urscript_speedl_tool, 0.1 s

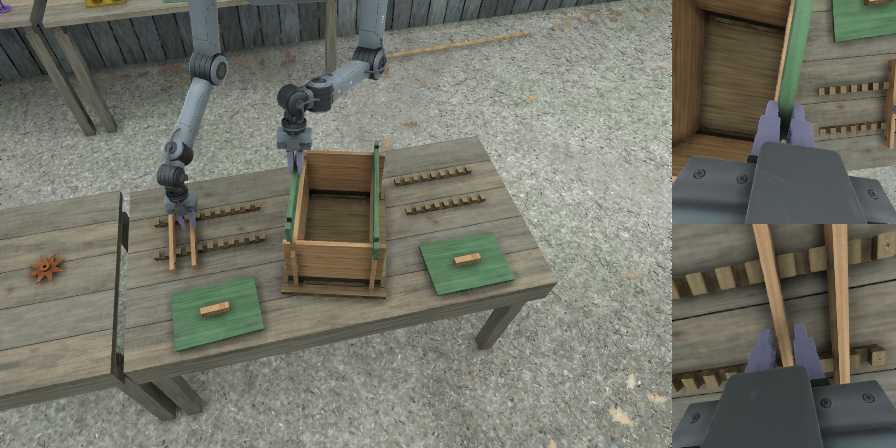R -502 1320 922, 4 98 -17, -98 0 -22, 24. L -115 1037 919, -2 94 -34, -100 0 5, 14. Base. Camera 1390, 0 82 57, 100 0 0

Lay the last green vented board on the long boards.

speedl(in_tool([0.000, 0.000, 0.000, 0.00, 0.00, 0.00]), a=5) # right
rq_move(191) # right
speedl(in_tool([0.000, 0.000, 0.000, 0.00, 0.00, 0.00]), a=5) # left
rq_move(255) # left
set_base([0.000, 0.007, 0.00])
